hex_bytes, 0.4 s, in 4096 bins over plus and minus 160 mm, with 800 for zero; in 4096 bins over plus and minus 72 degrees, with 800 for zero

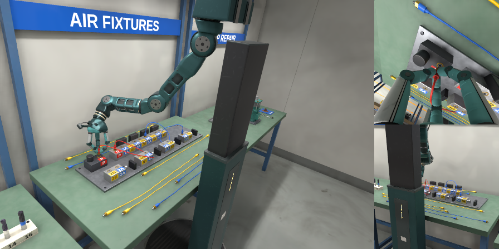R -366 638 989, 11 95 -29, 60 17 78, 6, tips 0 -11 150, 9 5 150, -11 7 151. Base. Camera 730, 5 41 91, 99 -12 0

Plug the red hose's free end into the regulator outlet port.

80B7FD81573D8E280CEB6800800800800800800800800800800800800
